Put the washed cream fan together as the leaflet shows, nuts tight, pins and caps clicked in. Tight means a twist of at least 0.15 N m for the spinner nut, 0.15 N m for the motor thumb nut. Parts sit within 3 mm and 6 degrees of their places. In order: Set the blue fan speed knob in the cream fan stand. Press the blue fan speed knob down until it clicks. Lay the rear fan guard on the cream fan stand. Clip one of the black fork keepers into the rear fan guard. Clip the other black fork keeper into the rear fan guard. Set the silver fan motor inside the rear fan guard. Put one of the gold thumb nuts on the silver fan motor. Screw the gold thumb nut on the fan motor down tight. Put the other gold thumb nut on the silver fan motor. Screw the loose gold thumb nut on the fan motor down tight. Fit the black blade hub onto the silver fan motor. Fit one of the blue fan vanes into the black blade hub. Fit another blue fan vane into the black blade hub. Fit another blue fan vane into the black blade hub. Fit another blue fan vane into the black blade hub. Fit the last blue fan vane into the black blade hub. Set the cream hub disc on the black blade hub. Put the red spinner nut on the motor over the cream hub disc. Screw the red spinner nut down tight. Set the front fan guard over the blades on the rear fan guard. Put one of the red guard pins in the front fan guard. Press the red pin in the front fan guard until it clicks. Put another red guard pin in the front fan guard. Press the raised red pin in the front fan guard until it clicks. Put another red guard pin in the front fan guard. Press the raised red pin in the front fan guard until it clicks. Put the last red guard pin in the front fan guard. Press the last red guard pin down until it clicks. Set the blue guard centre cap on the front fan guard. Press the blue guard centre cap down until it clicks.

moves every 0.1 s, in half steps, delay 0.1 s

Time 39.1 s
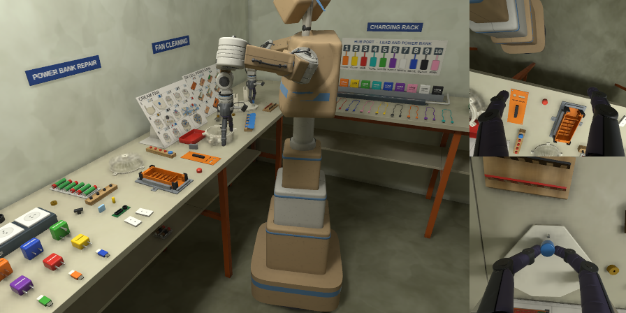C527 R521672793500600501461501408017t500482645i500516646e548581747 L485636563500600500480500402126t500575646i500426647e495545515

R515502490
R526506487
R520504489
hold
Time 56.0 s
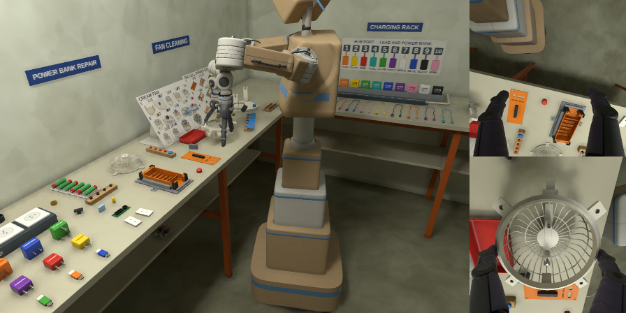C527 R470662660500600500588500452126t500416640i500584640e511569687 L485636563500600500480500402126t500575646i500426647e495545515

R540464555
R537470549
R524480530
hold
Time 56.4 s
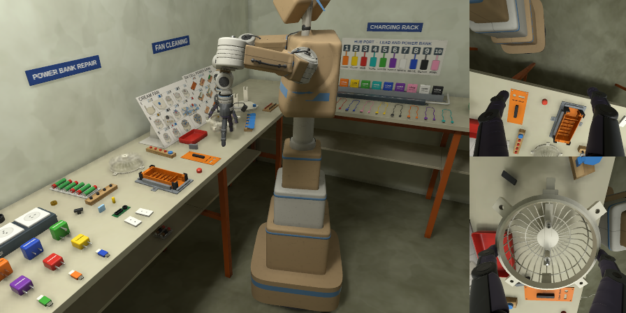C527 R476657669499600500588501453126t500416640i500584640e513565702 L485636563500600500480500402126t500575646i500426647e495545515

hold
hold
hold
R505496503
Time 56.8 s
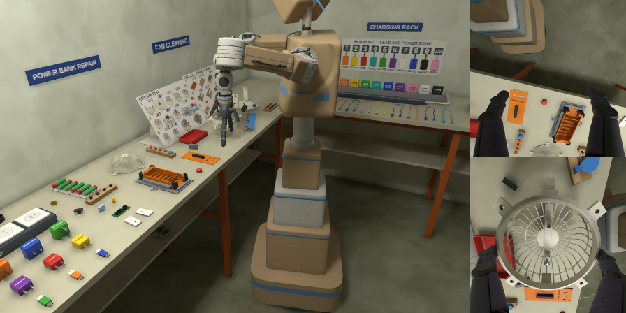C527 R477656670500600500588500453126t500416640i500584640e514564703 L485636562500600500480500402126t500575646i500426647e495545515

B500496500
B501485501
B503471502
B505457503
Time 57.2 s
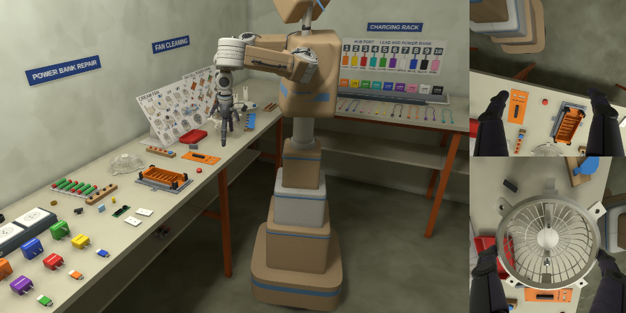C527 R477656672500600501588501453126t500416640i500584640e514564706 L485636564500600501480501402126t500575646i500426647e495545517

B506447503
B506443503
B506443503
B505450503
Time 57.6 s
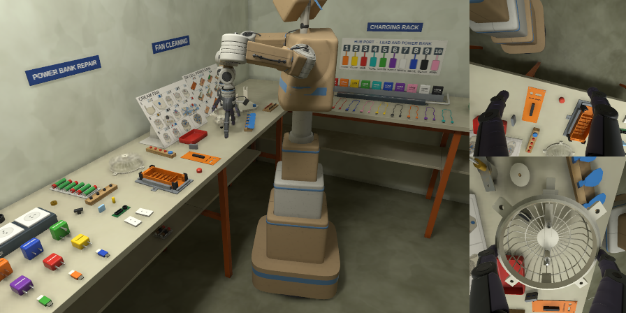C527 R479656690500600500588500453126t500416640i500584640e515564726 L487636582500600500481500402126t500575646i500426647e498545538

B504461503
B502476502
hold
hold
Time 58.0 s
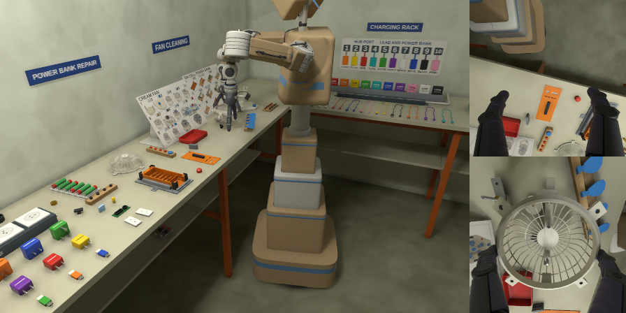C527 R480656708500600500589500454126t500416640i500584640e516564741 L490636600500600500482500402126t500575646i500426647e500545552

hold
hold
hold
hold
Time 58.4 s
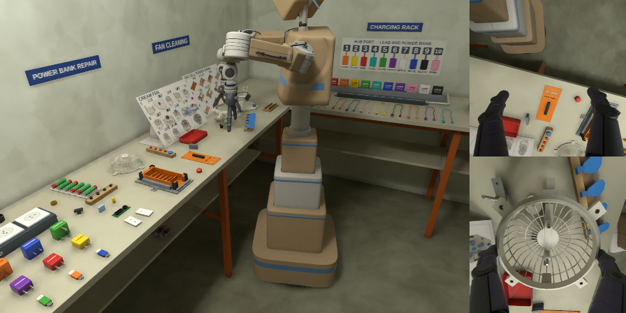C527 R480656708500600500589500454126t500416640i500584640e516564742 L490636600500600500482500402126t500575646i500426647e500545553

hold
hold
R507478523e504476516
R515458549e514458543
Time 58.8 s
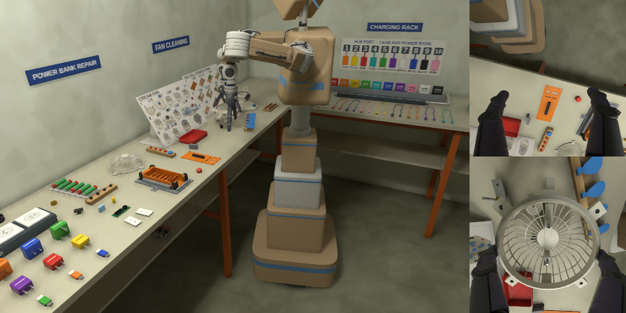C527 R480656708500600500589500454126t500416640i500584640e516564742 L490636601500600500482500402126t500575646i500426647e500545553

R521440575497498501500e526452566
R525430591
R524424600e545440573
R528432605500498500500e551442567
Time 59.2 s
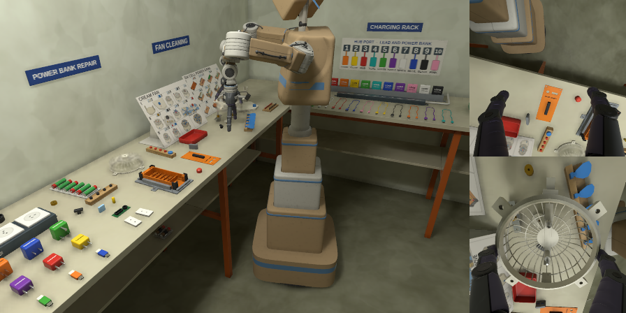C527 R483645722499600499589501455126t500416640i500584640e521554756 L490636601500600500482500402126t500575646i500426647e500545553

R530448613498496499500e558460571
R531470621498496499500
R532490623
R532500623500498500500
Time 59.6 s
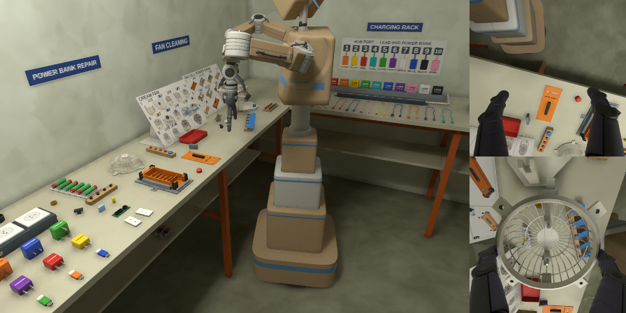C527 R489635745499600498590500457126t500416640i500584640e534546771 L490636601500600500482500402126t500575646i500426647e500545553

R534504627500498500500
R532504626500498500500
R532502623500498500500
R532504623500496500500
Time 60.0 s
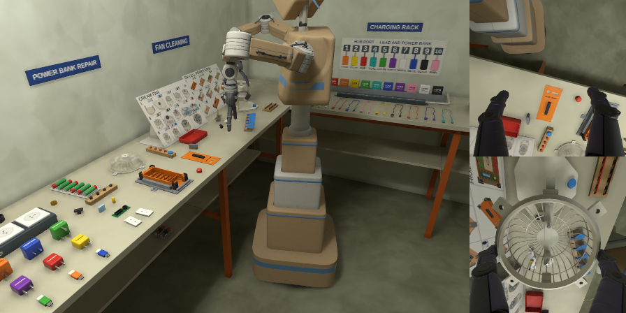C527 R494636768499600497591500458126t500416640i500584640e546548783 L490636601500600500482500402126t500575646i500426647e500545553

R531510621499496502500
R528518610
R520532572
R509542531
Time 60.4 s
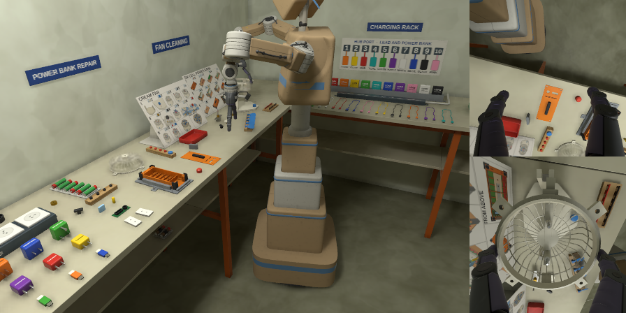C527 R501638794499600495592499460126t500416640i500584640e553551788 L490636601500600500482500402126t500575646i500426647e500545553

R503530507
R501508498
hold
hold
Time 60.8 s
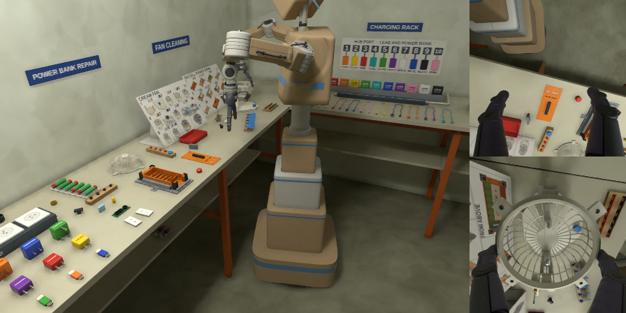C527 R502645801499600495592499461126t500416640i500584640e552555788 L490636601500600500482500402126t500575646i500426647e500545553

R502496497
hold
R499496497
hold
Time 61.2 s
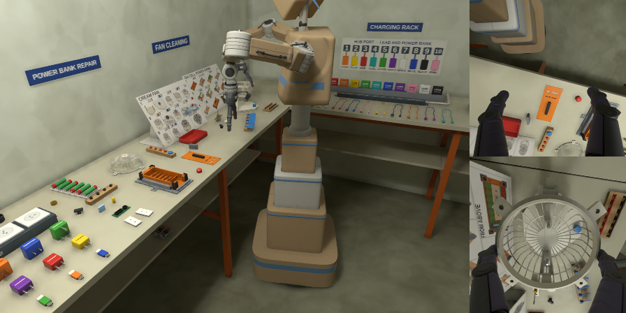C527 R502645801498600496592500460126t500416640i500584640e552555788 L490636601500600500482500402126t500575646i500426647e500545553

hold
hold
R504498498
R503500499
R501502498
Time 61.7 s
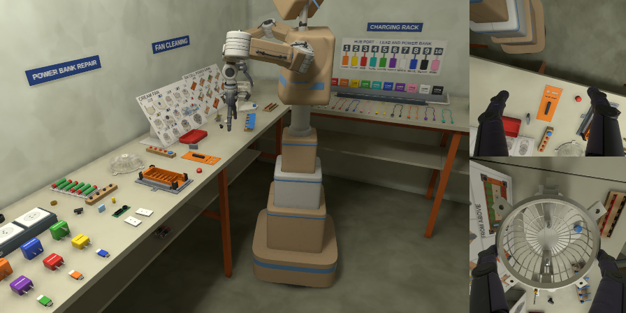C527 R502645801498600496592500460126t500416640i500584640e552555788 L490636601500600500482500402126t500575646i500426647e500545553

R501502498499500502500
R502502497
R504504498
R502506497
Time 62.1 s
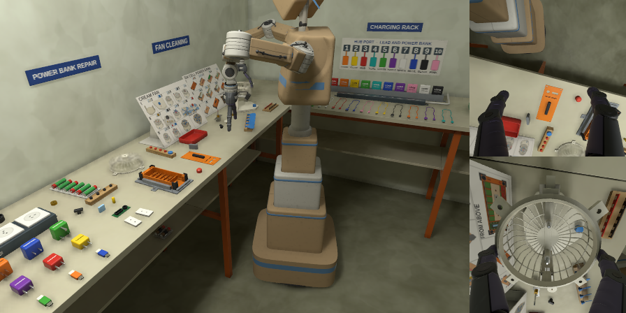C527 R502647801498600495592500460126t500416640i500584640e552556788 L490636601500600500482500402126t500575646i500426647e500545553

R502506497e494516499
R502506497e494518499
R503496499e495498497
Re492486493
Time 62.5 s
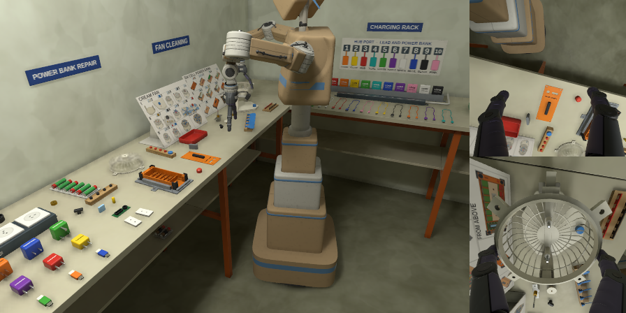C527 R502649801498600495592500461126t500416640i500584640e552558789 L490636601500600500482500402126t500575646i500426647e500545553

hold
R502494497
hold
hold
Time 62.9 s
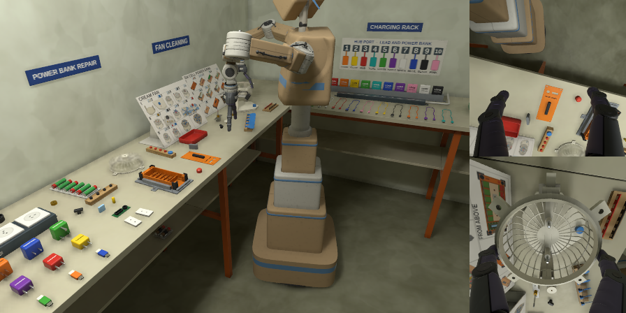C527 R502648801498600495592500461126t500416641i500584640e552556788 L490636601500600500482500402126t500575646i500426647e501545553

R501496498502504501500
R501498498
Re496512500
R504498498
R504500500
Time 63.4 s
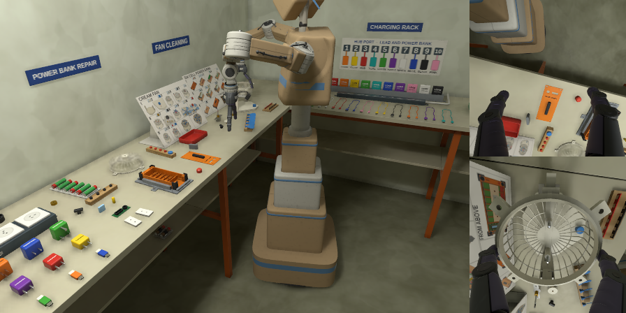C527 R502648801498600496591501460126t500417641i500584640e552557788 L490636601500600500482500402126t500575646i500426647e500545553

hold
R502498497
R500498496500504500500
R499500497
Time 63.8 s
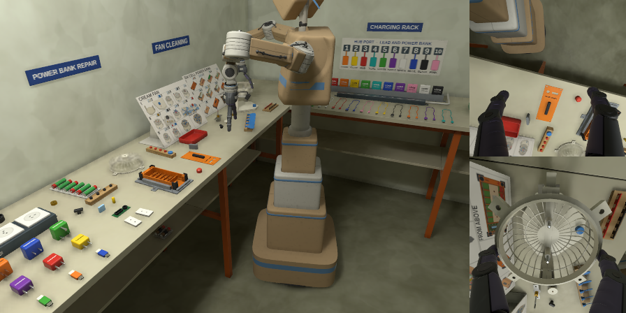C527 R502648801498600496591501459126t500417641i500584640e552557789 L490636601500600500482500402126t500575646i500426647e500545553

Ri500473509
R501500498499500502500
R504500498499498502500
R503500499
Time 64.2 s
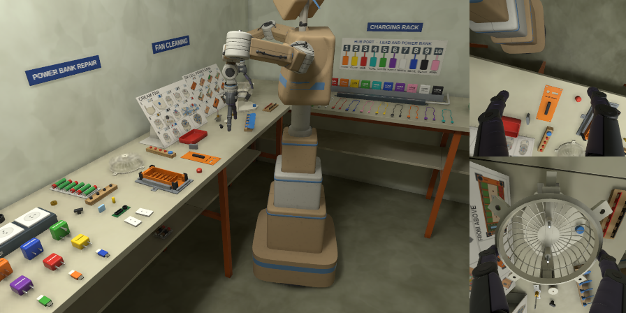C527 R502649801498600496591500459126t500417641i500584640e552558789 L490636601500600500482500402126t500575646i500426647e500545553

R503498499502502501500
R503498499
hold
hold
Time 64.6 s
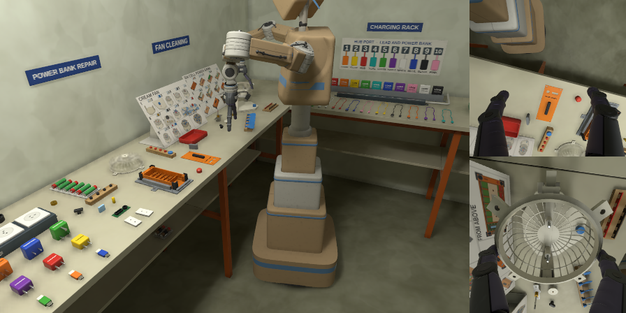C527 R502649801497600496591501459126t500417641i500584640e552558789 L490636601500600500482500402126t500575646i500426647e500545553

R503500499
R503504499
R503506499
R503508502
R503510502
